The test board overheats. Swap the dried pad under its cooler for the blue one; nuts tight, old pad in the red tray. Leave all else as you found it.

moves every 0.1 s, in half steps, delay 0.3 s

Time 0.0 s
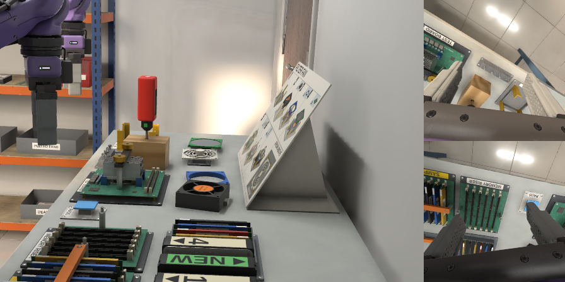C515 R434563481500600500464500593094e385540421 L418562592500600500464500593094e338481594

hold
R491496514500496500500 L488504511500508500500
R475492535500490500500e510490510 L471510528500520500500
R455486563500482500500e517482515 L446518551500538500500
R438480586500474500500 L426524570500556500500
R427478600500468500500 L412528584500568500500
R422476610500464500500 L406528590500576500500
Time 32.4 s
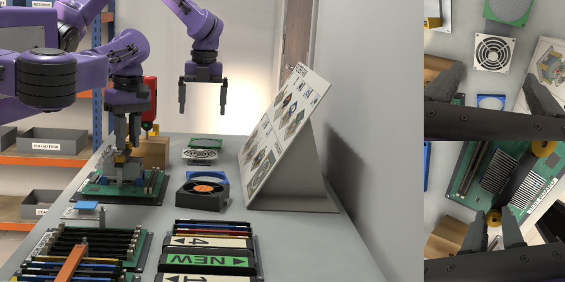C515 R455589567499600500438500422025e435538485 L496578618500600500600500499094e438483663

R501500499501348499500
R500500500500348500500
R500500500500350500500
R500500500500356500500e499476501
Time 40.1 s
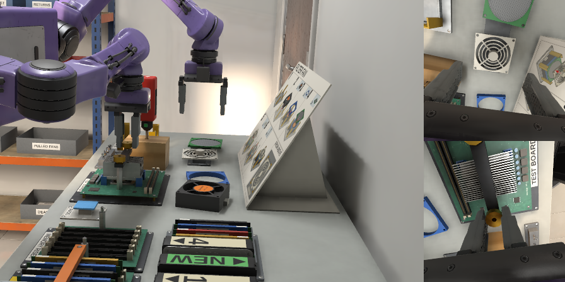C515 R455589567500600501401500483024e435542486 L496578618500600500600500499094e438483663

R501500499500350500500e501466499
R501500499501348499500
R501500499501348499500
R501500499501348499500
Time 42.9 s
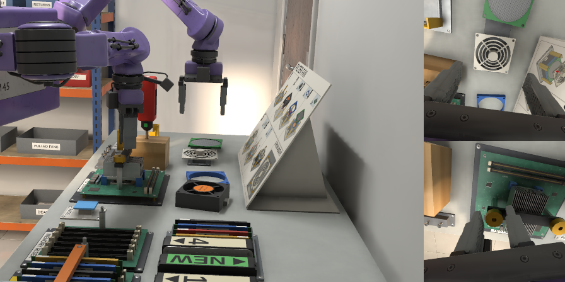C515 R455588567500600500515500401035e435530485 L496578618500600500600500499094e437483663

R500502500499644501500
R500500500499604501500
R500500500500552500480
R500500500500482500500
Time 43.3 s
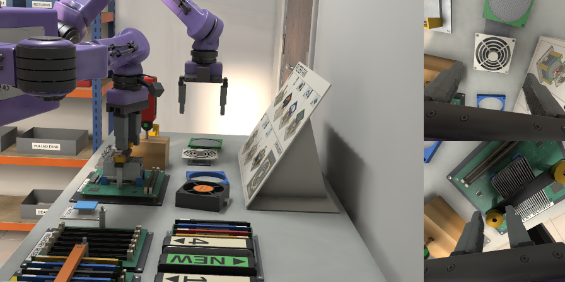C515 R456588567500600501436501423035e435537485 L496578618500600500600500499094e437484663

R500500500499424499500
R500500500499382499500
R500500500500360500500
R500500500500352500500
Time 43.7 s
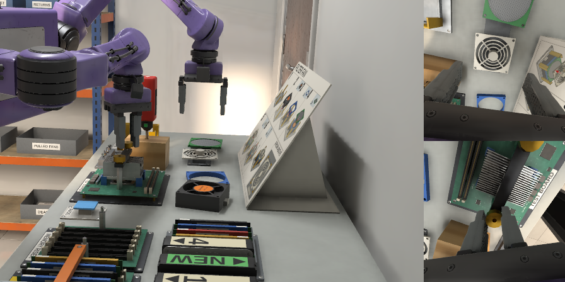C515 R455588566500600500419500442024e435537485 L496578618500600500600500499094e437484663

R500500500500350500500
R499500499500350500500
R499500499500348500500
R499500499500348500500
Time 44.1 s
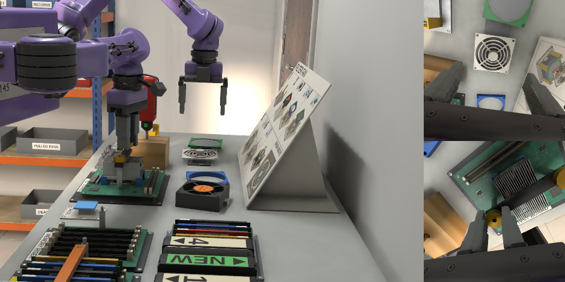C515 R456588567500600500481500402024e435531485 L496578618500600500600500499094e437484663

R500500500500356500500e499478501
R500498500500396500500
R500494500501440501500
hold
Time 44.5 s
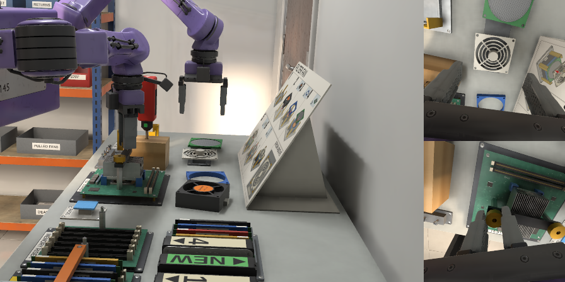C515 R455588567500600500560500420024e435525486 L496578618500600500600500499094e437484663

hold
hold
hold
R500488500
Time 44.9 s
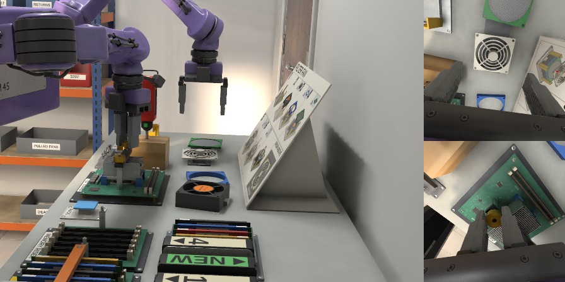C515 R455588567500600500584500446024e435525486 L496578618500600500600500499094e438483663

R502478496500504500500
R509470475500520500500
R520472448500540500500
R532480420500572500500
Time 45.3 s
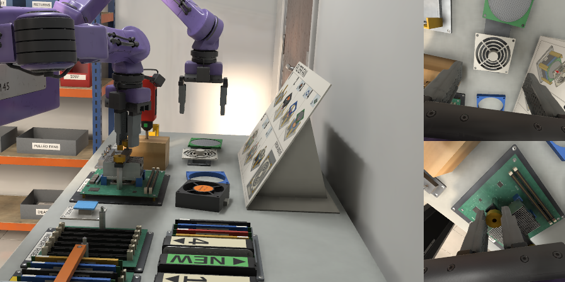C515 R455587566500600500584501446024e434524485 L496578618500600500600500499094e438483663

R539488399500596500500
R545496385500612500500
R550498375497618500500
R553500370499620501500
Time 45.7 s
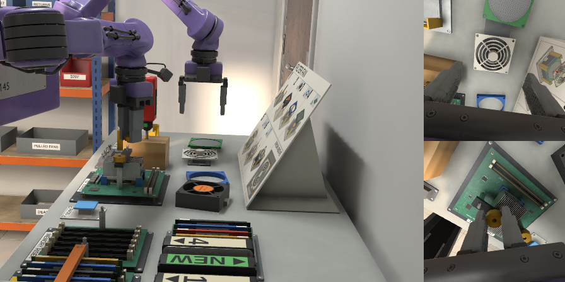C515 R460583556500600501563501422024e431523477 L496578618500600500600500499094e437483663

R554504368497622500500
R553522373499622501500
R547546384499622501500
R536580410500622500500
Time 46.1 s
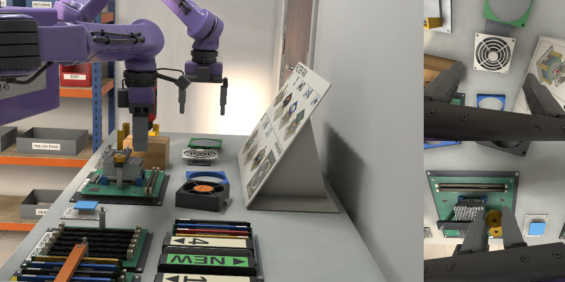C515 R468583536500600501502501400024e423526465 L496578618500600500600500499094e437483663

R523606440499618499500
R511612468499604499500
R505602487499582499500e494572500
R502574496500552500500
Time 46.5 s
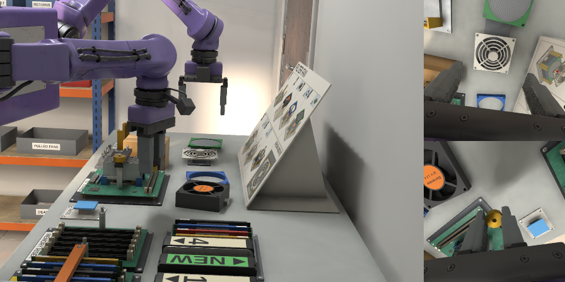C515 R474593520500600501439500421024e418533458 L496578618500600500600500499094e437483663

R500548500
R500524500
R499512501500502500511
hold
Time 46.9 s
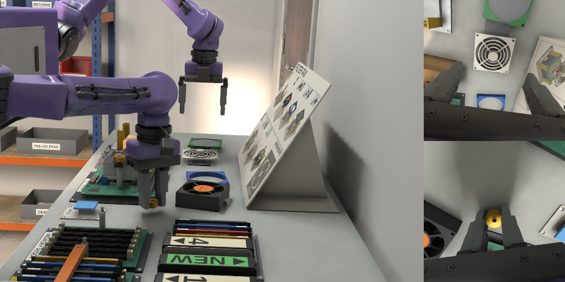C515 R475607518500600500414500448024e417543458 L496578618500600500600500499094e437483663

hold
hold
hold
R500498500
